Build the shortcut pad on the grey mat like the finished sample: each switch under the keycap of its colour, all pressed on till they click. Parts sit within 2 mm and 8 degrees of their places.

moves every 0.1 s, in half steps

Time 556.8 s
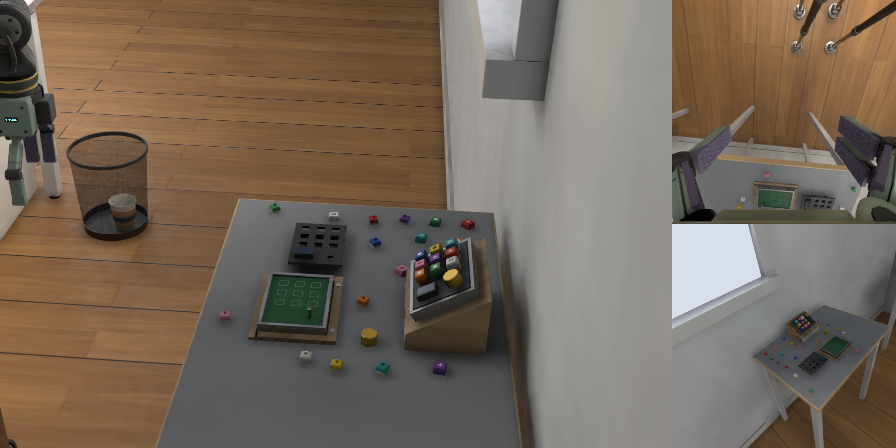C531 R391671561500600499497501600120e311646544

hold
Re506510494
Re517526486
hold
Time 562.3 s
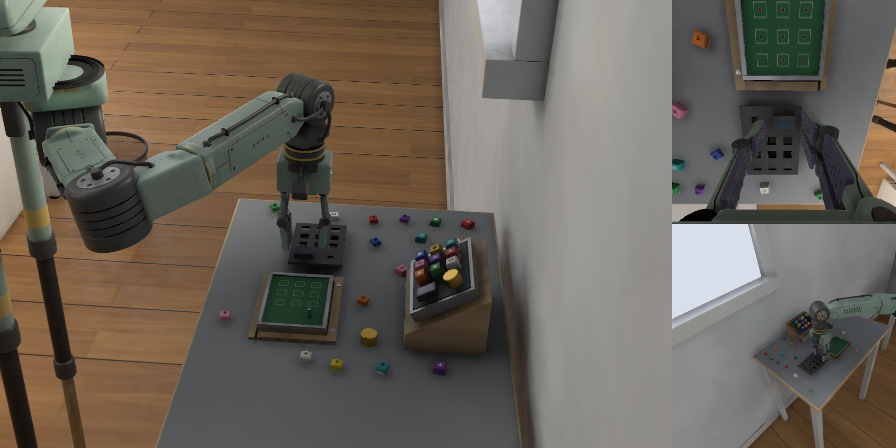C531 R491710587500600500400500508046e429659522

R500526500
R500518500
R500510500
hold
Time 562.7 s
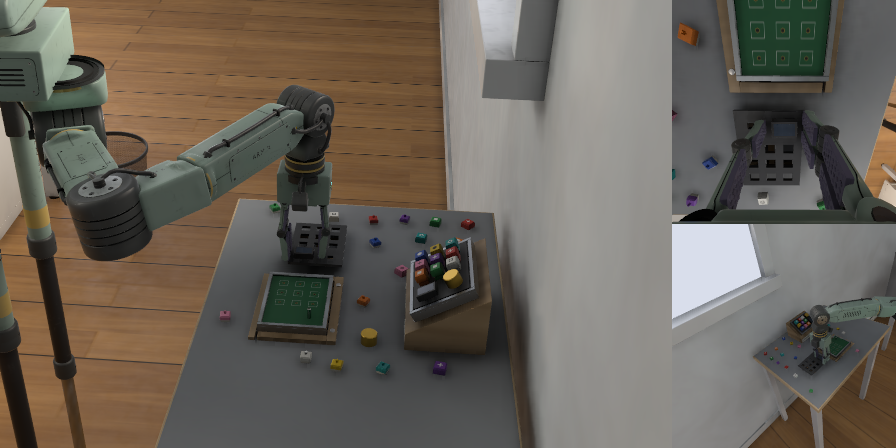C531 R491714587500600500400500508046e429662522

R500500500
R500498500500500500476
hold
hold
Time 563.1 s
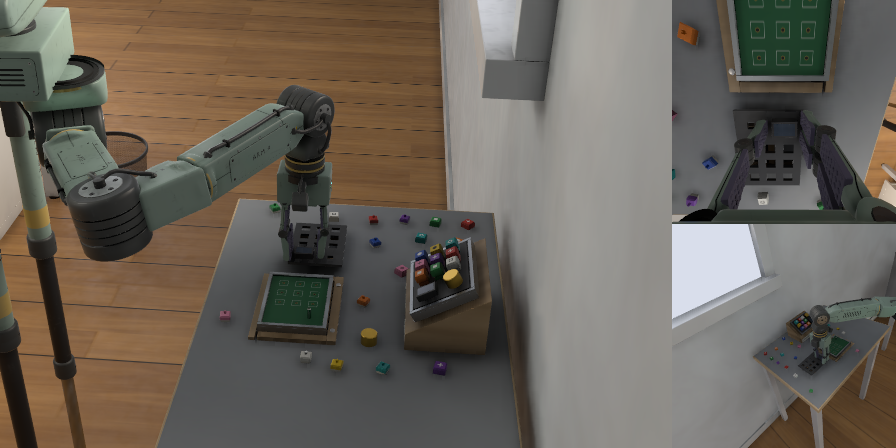C531 R491714587500600500400500508038e429662522

hold
hold
hold
hold
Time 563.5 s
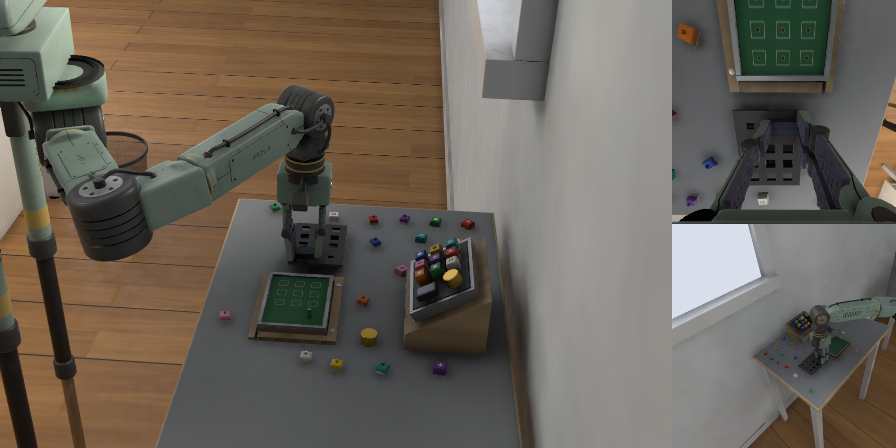C531 R491714587500600500400500508031e429662522

hold
R500498500
R500484500
R499466496
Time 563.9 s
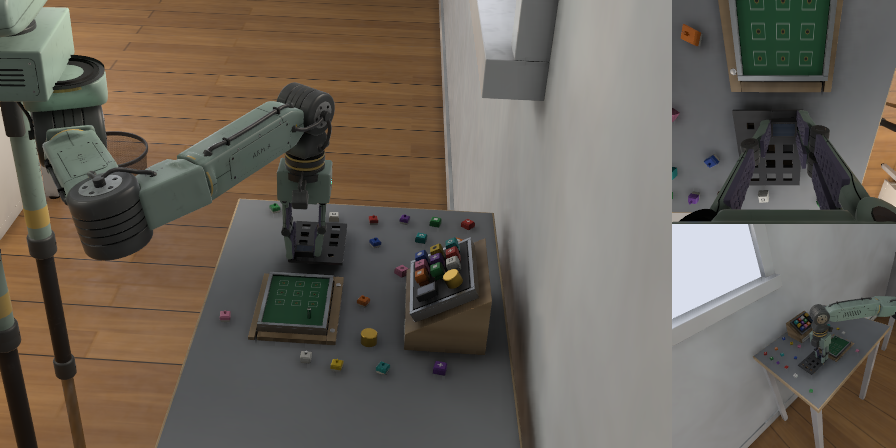C531 R491712587500600500400500508031e429661522

R496458479e482478496
R492462458e462482487
R488466431e445492481
R482468408e429492480
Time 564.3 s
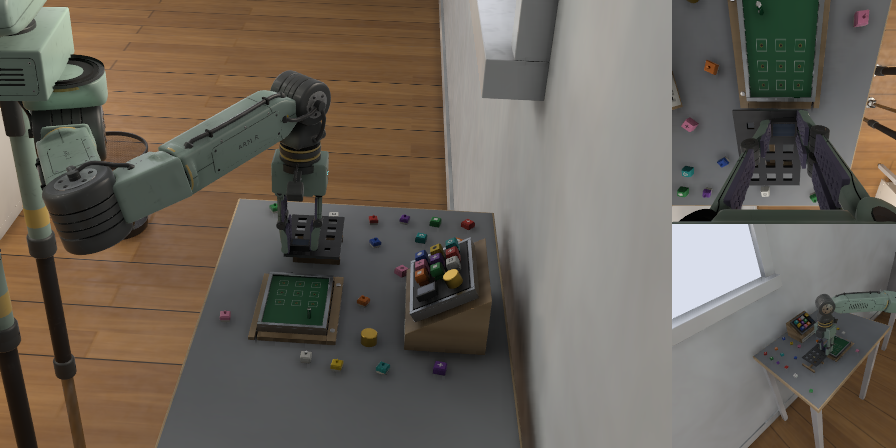C531 R489704576500600500400500508031e422658520

R479476394e412472483
R479484388e412476485
R479494394e424494488
R482502402e439512490
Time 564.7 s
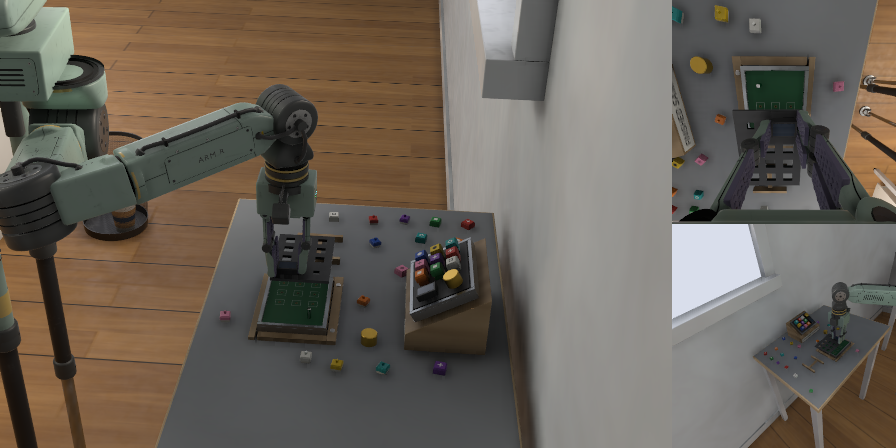C531 R485701554500600500400500508031e406655517

R486510424e453512493
R490512448
R494510475
R499508493
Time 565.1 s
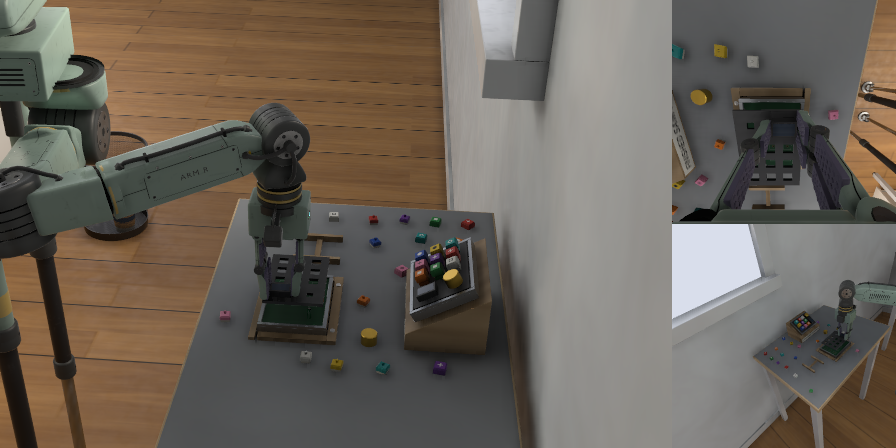C531 R483703545499600500400500508031e399657516

R500504500
hold
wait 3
R500514500
R499528501501500499500
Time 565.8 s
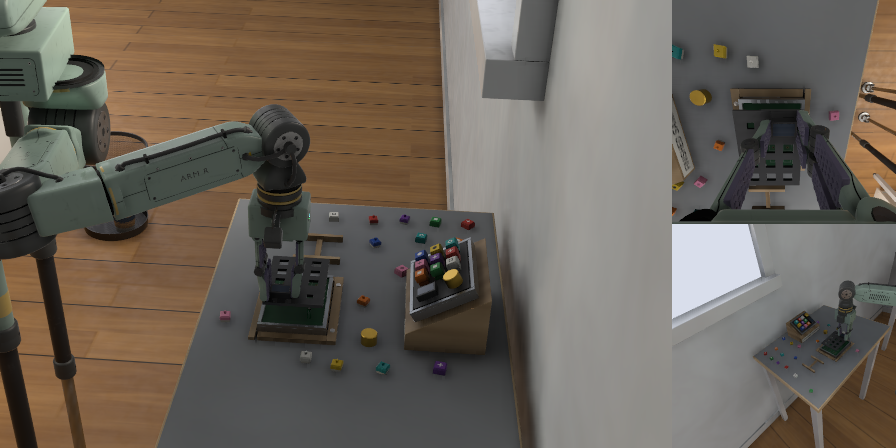C531 R483704545500600500400500508031e399658516

R497534500
R499530499
R500522500
R501514501
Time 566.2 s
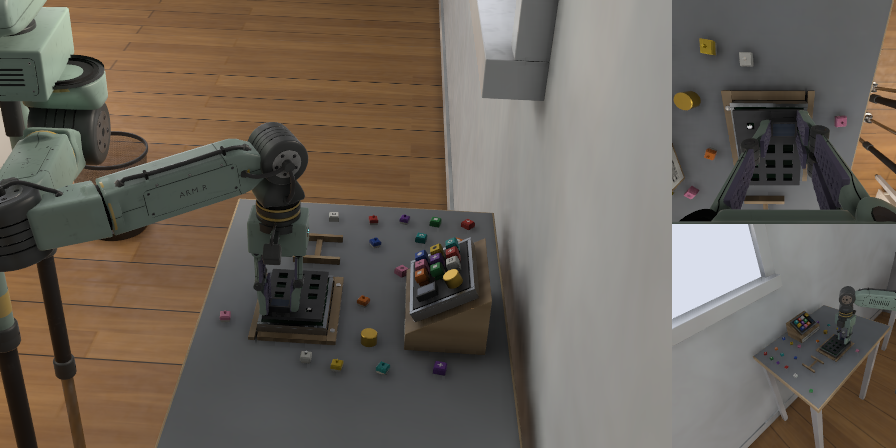C531 R483711545500600500400500508031e398662515

R500510500e497498500
R500510500
R500510500
R500508500
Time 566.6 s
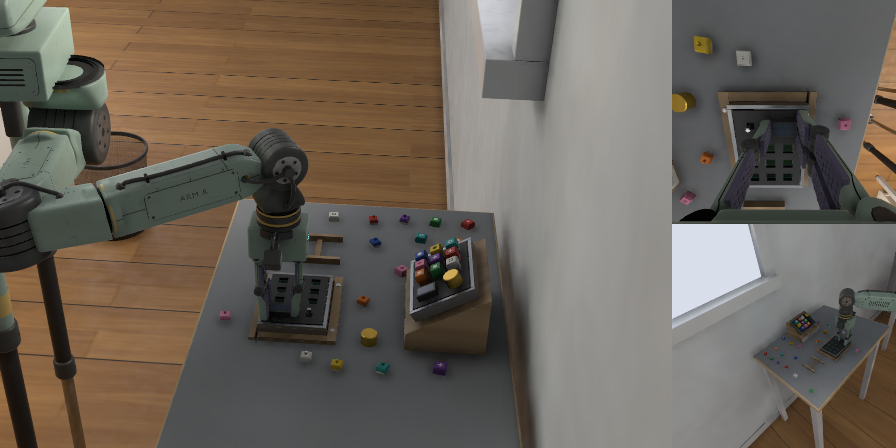C531 R483713545500600500400500508031e398662515

R500504500
R500502500500502500510
R500502500500502500509
R500500500
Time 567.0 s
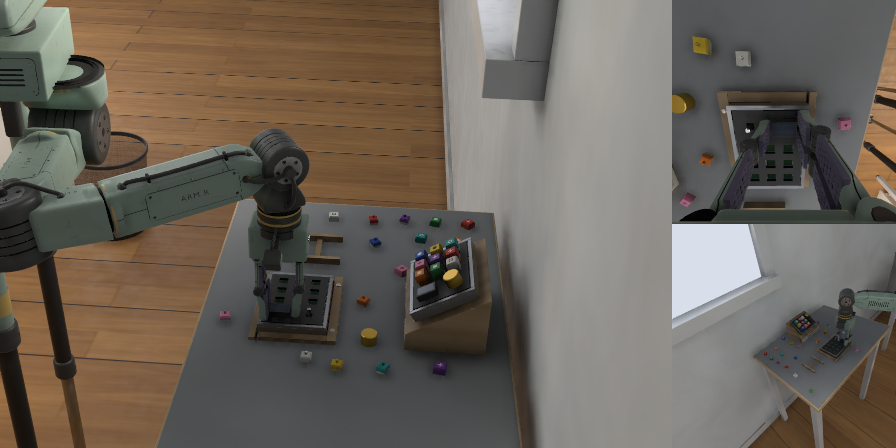C531 R483713545500600500400500509036e398662515

hold
hold
hold
R500476500
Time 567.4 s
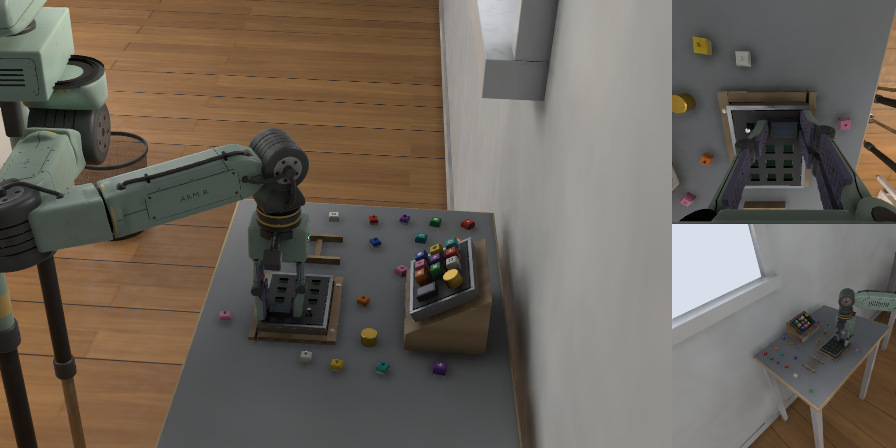C531 R483713545500600500400500509040e398662515

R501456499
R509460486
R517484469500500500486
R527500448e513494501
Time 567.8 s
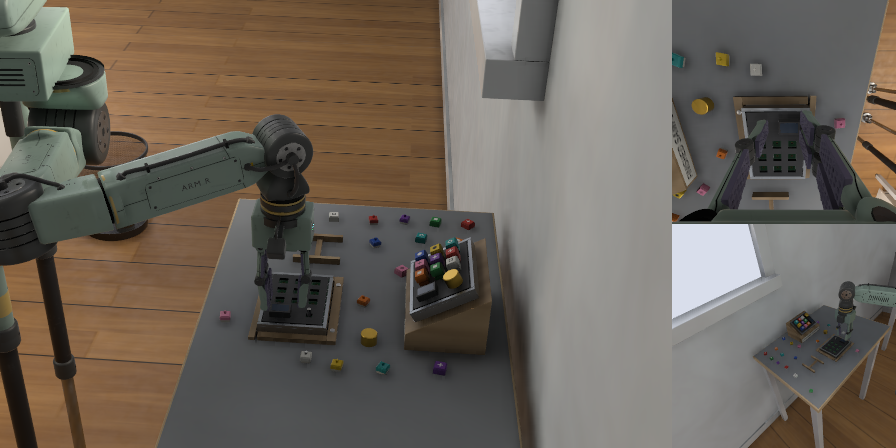C531 R485706541500600500400500509039e399660516

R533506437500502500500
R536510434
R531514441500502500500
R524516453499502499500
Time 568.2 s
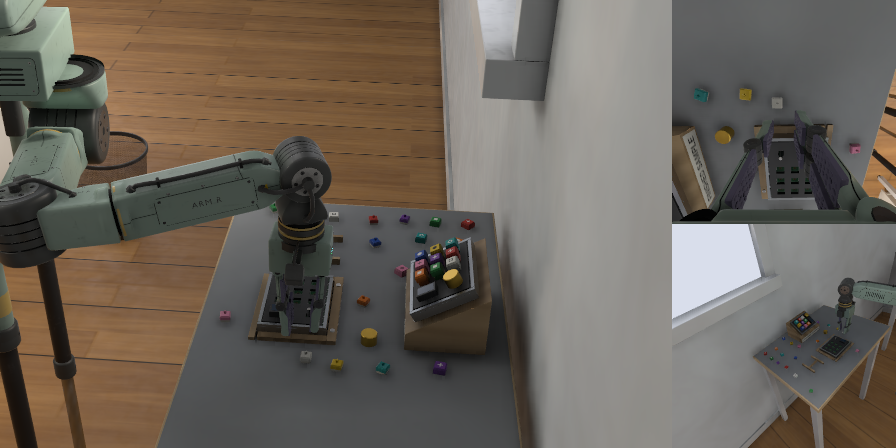C531 R492708528499600501401499510026e403661516

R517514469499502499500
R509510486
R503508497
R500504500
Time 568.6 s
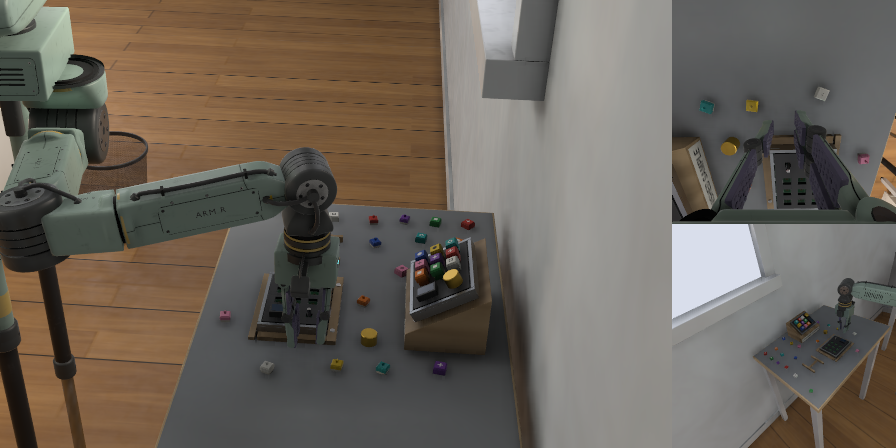C531 R494710526500600500401500511026e405662516

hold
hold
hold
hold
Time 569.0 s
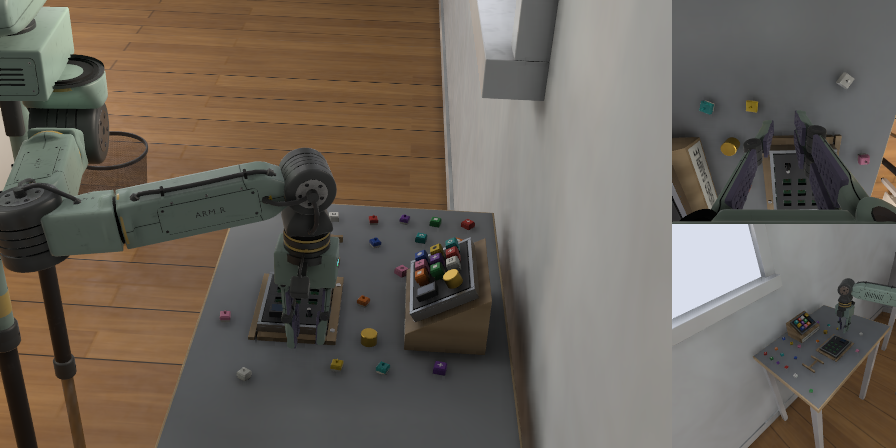C531 R494710526500600500401500511026e405662516

R490498496500504500500e489492500
R479498490500510500500
R462496481500518500500
R449494477500526500500
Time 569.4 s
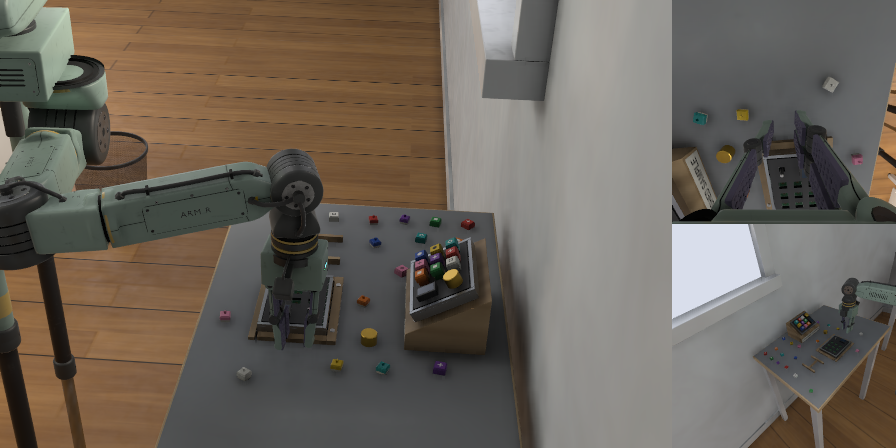C531 R488710523500600500402500520026e400661515

R439494473500530500500
R436496473500530500500e439498501
R448502476501526501500e449496503
R463506483501520501500e463498503
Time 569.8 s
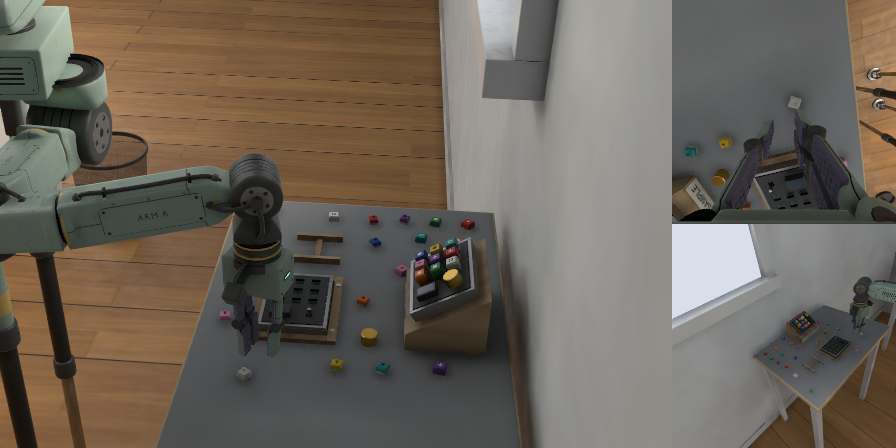C531 R477709518500600500408500539026e388661516

R480508491
hold
R500502500
hold
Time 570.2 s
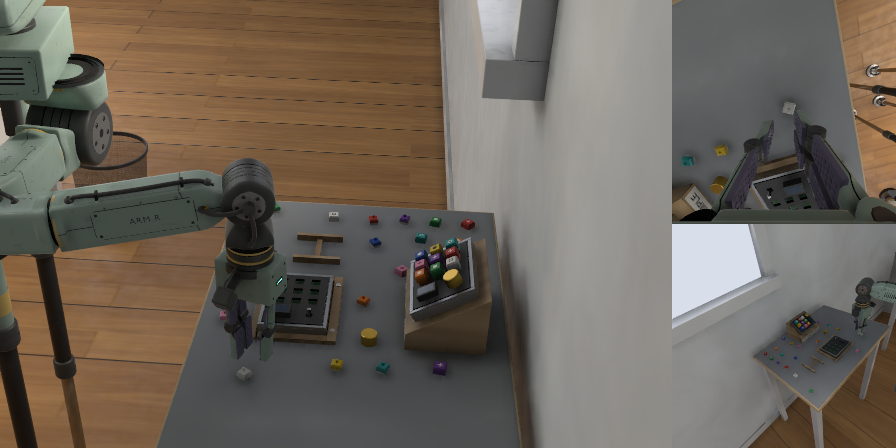C531 R475710517500600500409500541026e385662516

hold
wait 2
R499500499500506500500
R496498496500514500500
R493496493500522500500
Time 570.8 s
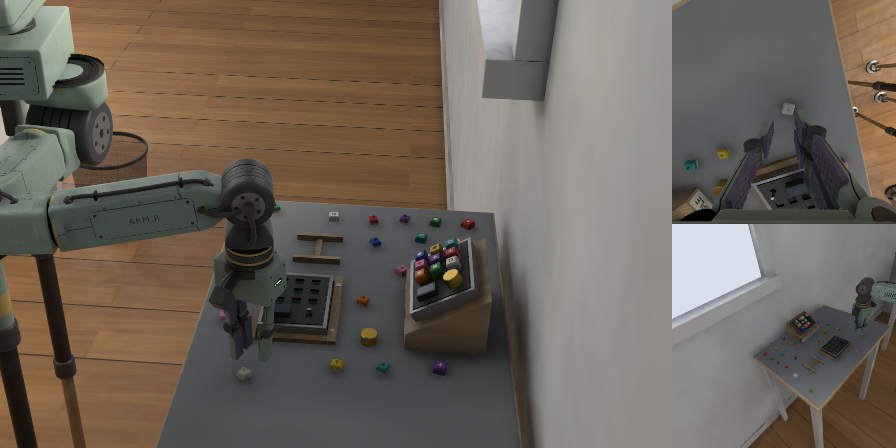C531 R475710517500600500411500547026e385662516

R490496493500526500500
R490498493500524500500
R492500494500518500500
R497504497500510500500
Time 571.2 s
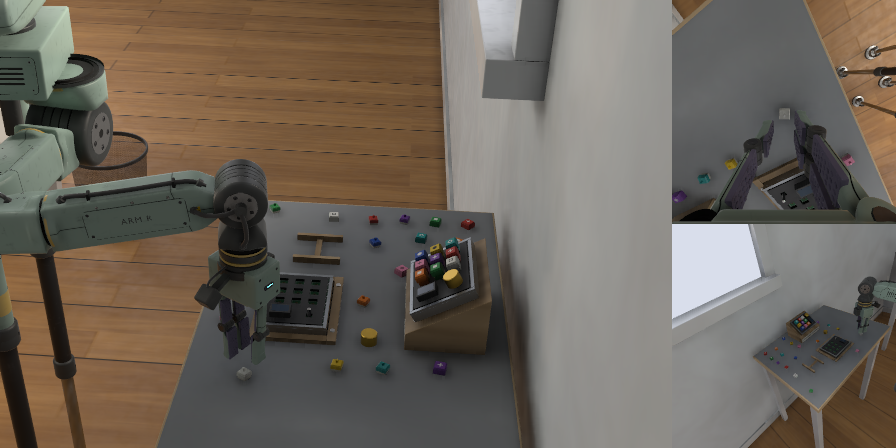C531 R473710515500600500420500559026e383662516

R499506499
hold
hold
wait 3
R500516500e500502500
